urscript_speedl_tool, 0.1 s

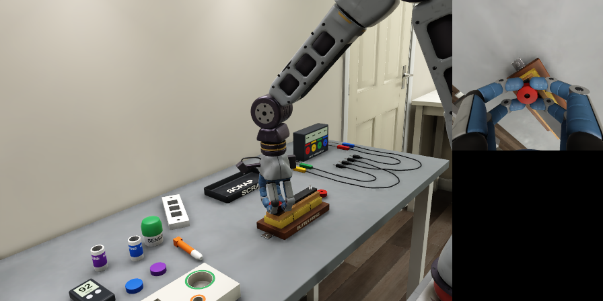R 92 424 821, 0 100 0, -20 0 98, 8, tips 18 -13 129, 18 11 129, -18 10 129, -18 -11 129. Base. Camera 483, -2 30 95, 100 7 0

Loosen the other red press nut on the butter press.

speedl(in_tool([0.000, 0.000, 0.000, 0.00, 0.00, 0.00]), a=5)
rq_move(255)
set_thumb([0.000, 0.000, 0.000])
set_index([0.000, 0.000, 0.000])
set_middle([0.000, 0.000, 0.000])
set_ring([0.000, 0.000, 0.000])
set_base([0.000, 0.000, 0.00])
